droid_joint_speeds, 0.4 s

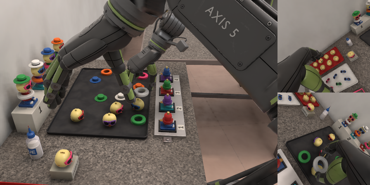R joints 91 35 -105 120 47 -62 73, 445 -48 95, 0 0 -100, 91 42 0, 42, tips 15 18 124, 24 75 125, 6 75 125, -10 42 56, -22 42 51. L joints 88 64 -61 108 73 -89 40, 498 309 302, 0 0 -100, -100 0 0, 96, tips 15 12 123, 21 -106 124, 4 -106 125, -13 -107 122, -28 -104 102. Torso joints 402. Base. Camera 398 653 530, 7 -84 -54, -100 -8 0

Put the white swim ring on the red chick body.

[-0.05, -0.40, 0.03, 0.26, -0.13, -0.33, 0.38, 0.72, 0.000, 0.000, 0.000, 0.000, 0.000, 0.000, 0.000, 0.000, 0.000, 0.000, 0.000, 0.000, 0.000, 0.000, 0.000, 0.01, 0.00, 0.00, 0.00, 0.00, -0.01, 0.00, 0.00, 0.000, 0.000, 0.000, 0.000, 0.000, 0.000, 0.000, 0.000, 0.000, 0.000, 0.000, 0.000, 0.000, 0.000, 0.000, -0.002, 0.000, 0.000, 0.000]
